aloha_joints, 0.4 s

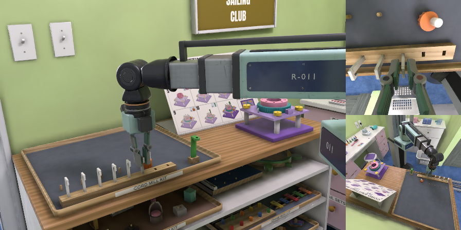R joints 20 89 55 55 0 -89 38, 587 -191 65, 0 0 -100, -85 -53 0, 13. Torso joints 614. Base. Camera 471 619 421, 3 -96 -28, -100 -2 -5
[0.342, 1.550, 0.055, 0.055, -0.001, -1.552, 0.668, 0.14, 0.614, 0.000, 0.000, 0.000]

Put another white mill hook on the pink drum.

[0.342, 1.551, 0.055, 0.055, -0.001, -1.552, 0.668, 0.00, 0.614, 0.000, 0.000, 0.000]
